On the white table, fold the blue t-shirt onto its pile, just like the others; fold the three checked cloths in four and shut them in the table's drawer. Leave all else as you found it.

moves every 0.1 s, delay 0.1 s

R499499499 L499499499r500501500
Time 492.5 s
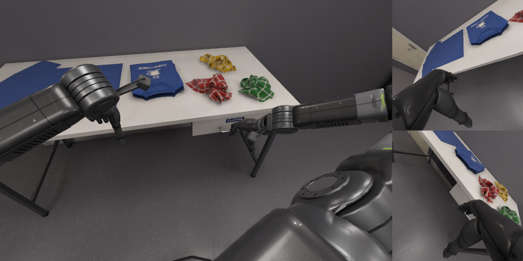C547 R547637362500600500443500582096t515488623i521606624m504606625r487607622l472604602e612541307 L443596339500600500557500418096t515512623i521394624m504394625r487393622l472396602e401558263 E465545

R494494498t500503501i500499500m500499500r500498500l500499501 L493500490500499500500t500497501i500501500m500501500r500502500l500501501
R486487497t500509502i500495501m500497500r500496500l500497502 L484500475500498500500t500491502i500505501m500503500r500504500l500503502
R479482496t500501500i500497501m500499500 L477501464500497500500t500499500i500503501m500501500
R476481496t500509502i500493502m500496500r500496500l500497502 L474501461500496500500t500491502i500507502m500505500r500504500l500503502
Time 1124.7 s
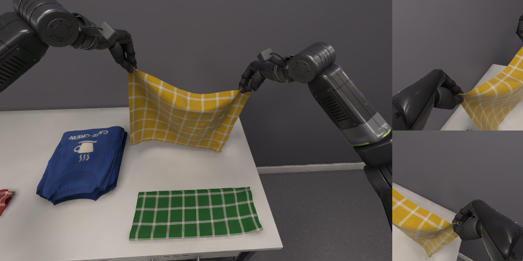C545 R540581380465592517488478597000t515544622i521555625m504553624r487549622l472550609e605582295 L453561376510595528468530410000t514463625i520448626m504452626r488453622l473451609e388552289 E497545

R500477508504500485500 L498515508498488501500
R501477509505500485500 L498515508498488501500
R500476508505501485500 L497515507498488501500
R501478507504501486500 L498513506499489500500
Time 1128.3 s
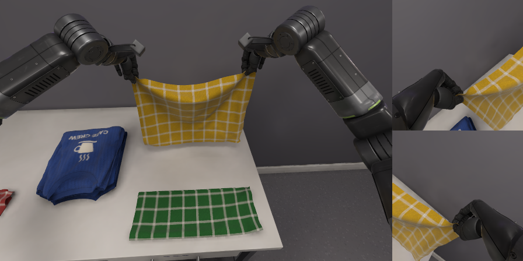C545 R542570387495597525482474595000t515544622i521555626m504553624r487549622l472550609e598570304 L451573382502597526492526404000t514463625i520448626m504452626r488453622l473451609e392555293 E497545

R502512503 L498513503
R502512502e503503497 L498512502
R501513500 L499514500
R501513498 L500513498
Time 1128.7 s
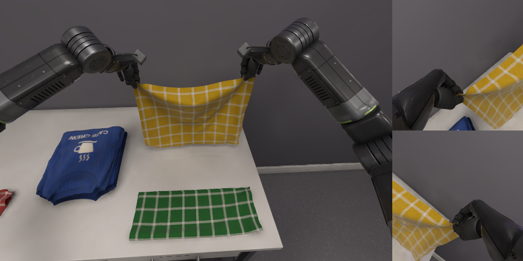C545 R543576388495597525481474595000t515544622i521555626m504553624r487549622l472550609e598572303 L450579383502597525492526404000t514463625i520448626m504452626r488453622l473451609e392557293 E497545

R500515496 L500515496
R501515495 L500515494
R500514491 L500515492
R500514488499500500500 L501514488
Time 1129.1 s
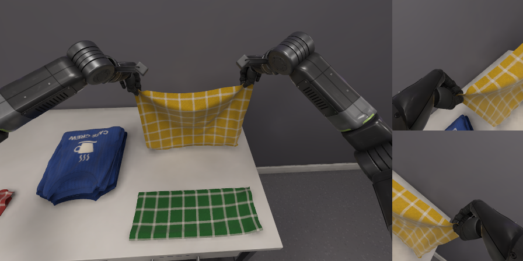C545 R543583387495597525482474595000t515544622i521555626m504553624r487549622l472550609e600575301 L450585382502597526492526404000t514463625i520448626m504452626r488453622l473451609e391560292 E497545

R501513483 L501513484499500500500
R502513480498500500500 L501513481498500500500
R501512478 L501512479498500500500
R501513477498500499500 L501512478498500500500
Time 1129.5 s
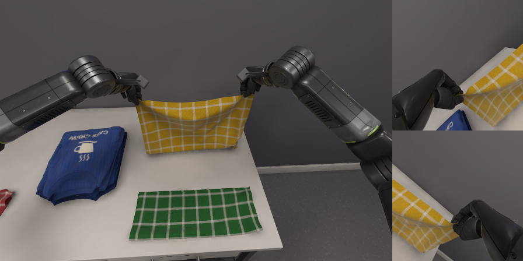C545 R543588381495597524482476595000t515544622i521555626m504553624r487549622l472550609e603579297 L450591376502597524492524403000t514463625i520448626m504452626r488453622l473451609e388563289 E497545

R501513477498500499500 L501512478498500500500
R501513477498500500500 L501512479498500500500
R501513478498500500500 L501513479498500501500
R502514478498500500500 L501514479498500501500
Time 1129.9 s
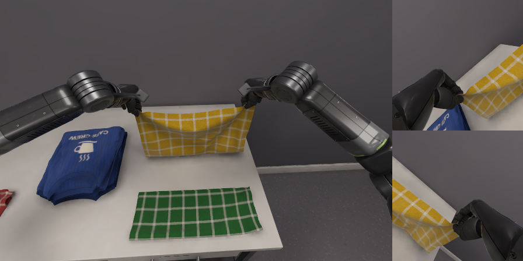C545 R544594372496598522482478596000t515544622i521555626m504553624r487549622l472550609e607582293 L451597368502598522492522403000t514463625i520448626m504452626r488453622l473451609e385566286 E497545

R501514479498500499500 L502514479498500500500
R501515479497500499500 L501515479497500500500e493501492
R501516479 L501515480497500500500e493502492
R501516479498500500500 L501515480
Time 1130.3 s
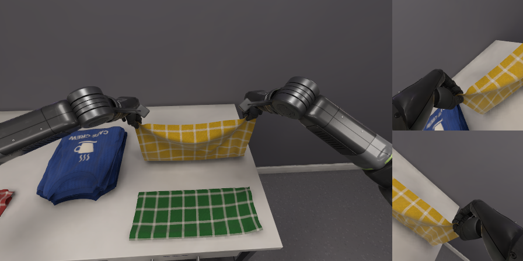C545 R544600364497598519482481596000t515544622i521555626m504553624r487549622l472550609e611584288 L451603359502598519491519402000t514463625i520448626m504452626r488453622l473451609e383568282 E497545

R501517479497500500500 L501516479498500500500
R501515480 L501516480497500501500
R501516480497500499500 L501516481
R501516480 L501515481498500500500
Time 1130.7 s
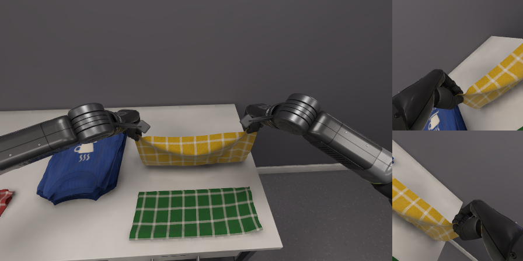C545 R545607355497599516482484597000t515544622i521555626m504553624r487549622l472550609e614586283 L452610351501599515492515402000t514463625i520448626m504452626r488453622l473451609e381570279 E497545

R501515482498500499500e507500490 L501515481498500500500
R501515482498500500500 L501515482497500500500
R500514483498500500500 L501514484
R501515484497500500500 L500515484498500500500
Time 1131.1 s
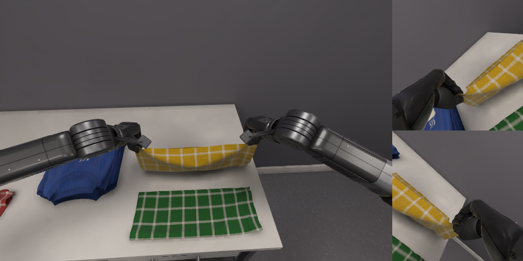C545 R545615348498599513481487597000t515544622i521555626m504553624r487549622l472550609e617587279 L452617344501599512492512401000t514463625i520448626m504452626r488453622l473451609e379573277 E497545

R500513485 L501514484498500500500
R501513485498500499500 L501514484498500500500
R501514484498500499500 L501514484498500500500
R501514484498500499500 L500514485498500500500
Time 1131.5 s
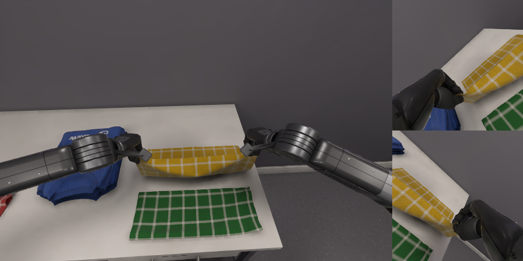C545 R545620342498600510481490598000t515544622i521555626m504553624r487549622l472550609e619589275 L452623338501600510492510401000t514463625i520448626m504452626r488453622l473451609e378575274 E497545

R500515484498500500500 L501514484498500501500
R500513485498500500500 L501513485498500501500
R501508490 L501508490
R501503496 L500503496
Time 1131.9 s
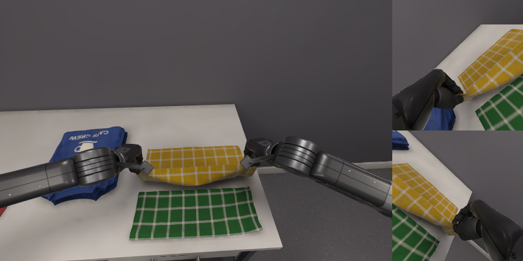C545 R545626336499600507481493598000t515544622i521555626m504553624r487549622l472550609e620590272 L453629332500600507492507401000t514463625i520448626m504452626r488453622l473451609e378578272 E497545

hold
hold
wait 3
L500499500
L500499501
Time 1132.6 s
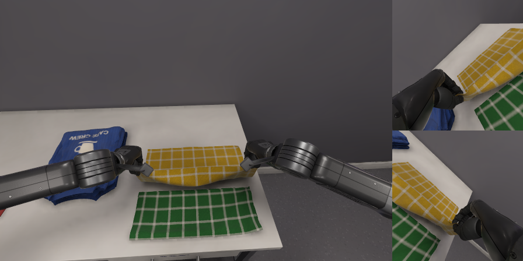C545 R546627336499600507481493598000t515544622i521555626m504553624r487549622l472550609e620590271 L453629332500600507492507401000t514463625i520448626m504452626r488453622l473451609e378578272 E497545

hold
hold
hold
R500500507499500500500 L500501506499500500500e502497505
R499502514498500500500 L500502513498500500500
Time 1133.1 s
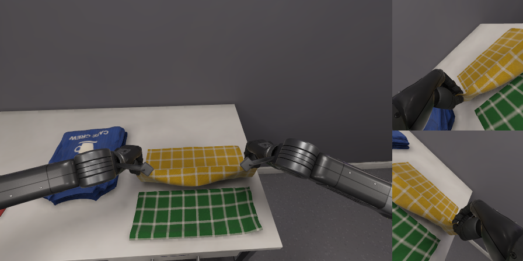C545 R546627336499600507481493598000t515544622i521555626m504553624r487549622l472550609e620590271 L453629332500600507492507401000t514463625i520448626m504452626r488453622l473451609e378578272 E497545

R499503519497500499500 L500503517497500500500
R499503519497500499500 L500503517497500500500
R500503519498500499500 L499503517497500500500
R500503518498500500500 L499503517498500500500
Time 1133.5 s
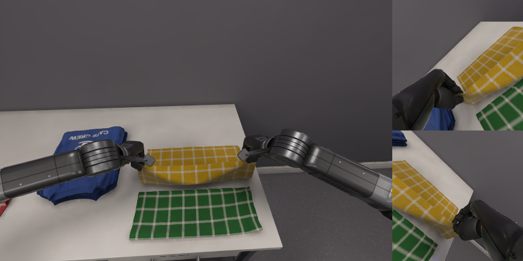C545 R545628342500600503481497598000t515544622i521555626m504553624r487549622l472550609e617591275 L453630338500600503492503400000t514463625i520448626m504452626r488453622l473451609e380577275 E497545

R500505518497500500500 L500505516497500500500
R499507517497500499500 L500507515497500500500
R499509516497500499500 L500509515497500500500
R499511516497500499500 L499510515497500500500
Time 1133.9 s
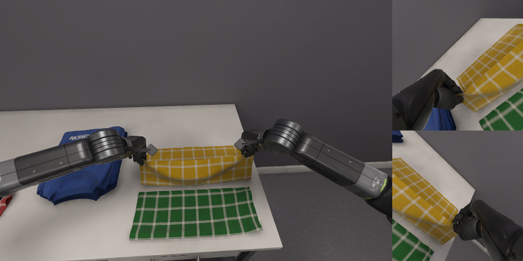C545 R545631350500600499481501598000t515544622i521555626m504553624r487549622l472550609e613593280 L453633345500600499491499400000t514463625i520448626m504452626r488453622l473451609e383578279 E497545

R499512516497500499500 L499511515497500501500
R499512516497500499500 L499512515497500501500
R499512515497500500500 L499513514497500500500
R499513515497500500500 L499513514496500500500e510501510
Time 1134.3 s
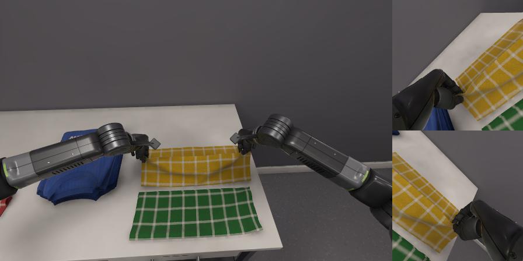C545 R545636357502600494481506598000t515544622i521555626m504553624r487549622l472550609e609594284 L452638351499600494491494401000t514463625i520448626m504452626r488453622l473451609e387580283 E497545

R499513515497500499500 L499512514496500500500e511500511
R499512515497500499500 L499511515497500500500
R499512515497500499500 L499511514497500500500
R499511514497500499500 L499511512497500501500
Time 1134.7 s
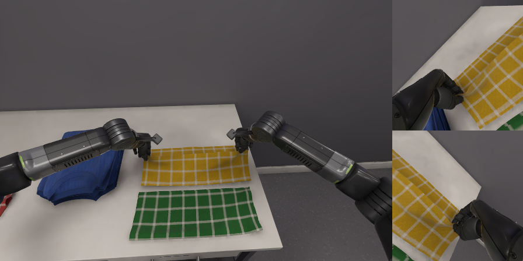C545 R545641363502599489481511598000t515544622i521555626m504553624r487549622l472550609e604596288 L452643357499599488491488401000t514463625i520448626m504451627r488453622l473451609e391580287 E497545

R499509514497500499500 L499509511497500501500
R500508513497500500500 L500508511498500500500
R499509512497500500500 L499507512498500500500
R499509512498500499500 L499508511497500500500
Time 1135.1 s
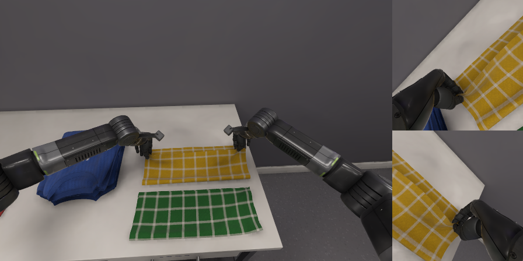C545 R544646369503599484481516597000t515544622i521555626m504553624r487549622l472550609e598596292 L452648362499599484491484402000t514463625i520448626m504451627r488453622l473451609e396582290 E497545

R499509513498500499500 L499508511497500500500
R499509513497500499500 L500508511497500501500
R499509512497500499500 L500508512498500501500
R499508512498500500500 L499508512498500500500
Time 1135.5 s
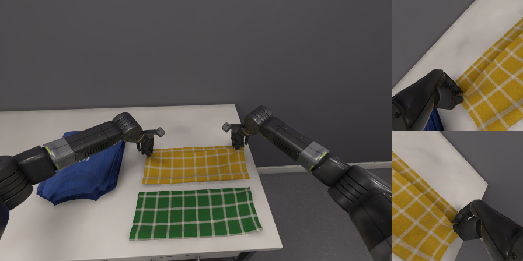C545 R544650374504598480481521596000t515544622i521555626m504553624r487549622l472550609e592596296 L451652367498598480491480403000t514463625i520448626m504451627r488453622l473451609e401583293 E497545

R500509513498500500500 L499508512497500500500
R500507512498500499500 L499507510
R499504507 L500504506499500501500
hold
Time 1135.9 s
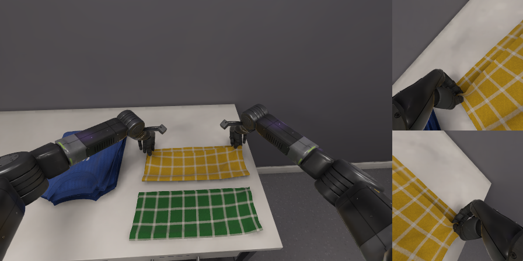C545 R544654379505597476481524595000t515544622i521555626m504553624r487549622l472550609e586595299 L451655372498597476491476403000t514463625i520448626m504451627r488453622l473451609e407584296 E497545

R500499499 L500499499500499500500
hold
hold
R499502503499500500500 L500501502499500500500
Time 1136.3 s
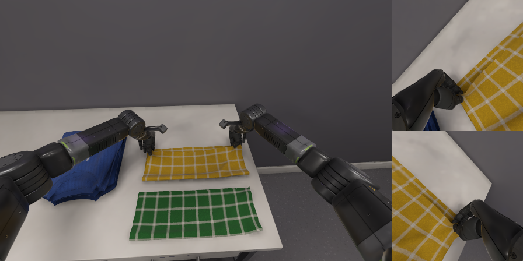C545 R544655380505597476481525595000t515544622i521555626m504553624r487549622l472550609e585595300 L451656373498597475492475403000t514463625i520448626m504451627r488453622l473451609e407584297 E497545

R499504506498500500500 L499503505498500500500
R498505508498500500500 L499503507498500500500
R498505508498500499500 L498503507498500500500
R498505507498500499500 L499504507498501500500
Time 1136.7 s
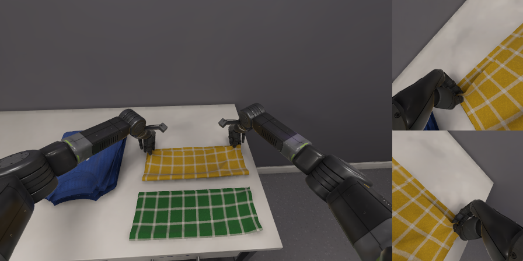C545 R543657382505596474481527595000t515544622i521555626m504553624r487549622l472550609e581595302 L451657375498596473492473404000t514463625i520448626m504451627r488453622l473451609e410585298 E497545

R499505507498500499500 L498504507498500501500
R499504508498500500500 L499503507498500501500
R498504507 L499503507498500500500
R499503504
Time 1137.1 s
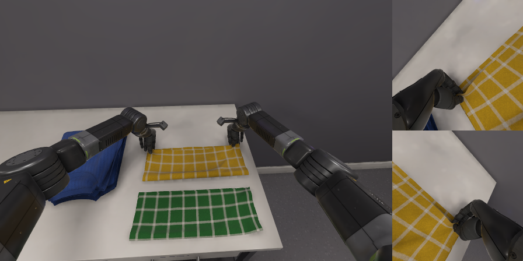C545 R543659386506595470482530594000t515545622i521555626m504553624r487549622l472550609e574593305 L450659378497595470492470405000t514463625i520448626m504451627r488453622l473451609e416585300 E497545

R500500500500500499500
hold
hold
R500499499
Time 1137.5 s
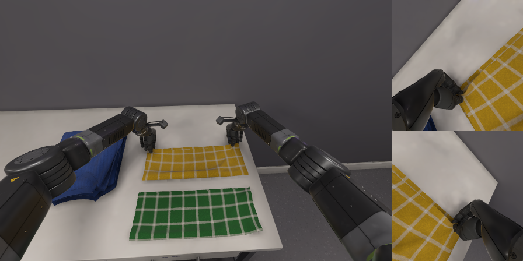C545 R543660387506595470482531593000t515545622i521555626m504553624r487549622l472550609e572592306 L450660379498595469492469405000t514463625i520448626m504451627r488453622l473451609e418585301 E497545

hold
hold
L500499499
hold
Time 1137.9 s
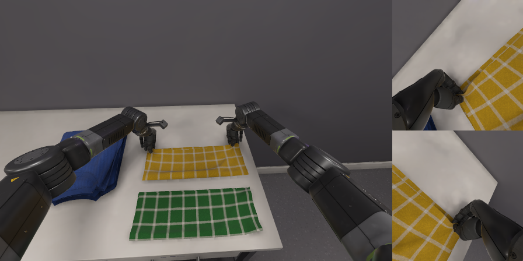C545 R543660387506595470482531593000t515545622i521555626m504553624r487549622l472550609e571592306 L450660379498595469492469405000t514463625i520448626m504451627r488453622l473451609e418585301 E497545

hold
R500499499 L499498500
R500498501501500501500 L499498502501500500500
R500498502 L499498504
R500498502501500500500 L499499504501500500500
L499499502501500500500
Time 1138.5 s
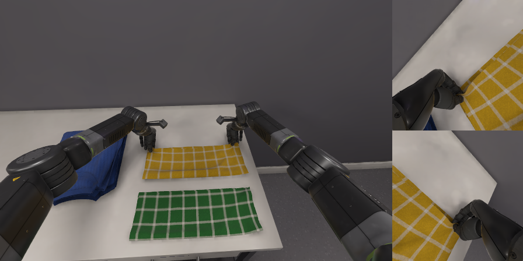C545 R543660388506595471482530594000t515545622i521555626m504553624r487549622l472550609e571592306 L450660380498595470492470405000t514463625i520448626m504451627r488453622l473451609e419585301 E497545

hold
hold
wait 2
R501498499
L500498498
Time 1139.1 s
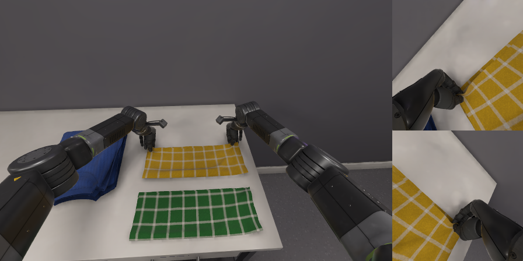C545 R543660388506595471482530594000t515545622i521555626m504553624r487549622l472550609e570591307 L449660381498596471492470405000t514463625i520448626m504451627r488453622l473451609e420585301 E497545

hold
hold
hold
R500498498501500500500t502509497i499490496r500501500l500501500 Lt503479493i500511496m500506497r500499500l500499500
Rt501502499i499495498m500501500r500504500l500505500 L500498499501500500500t502486496i500506498m500502498r500497500l500497500
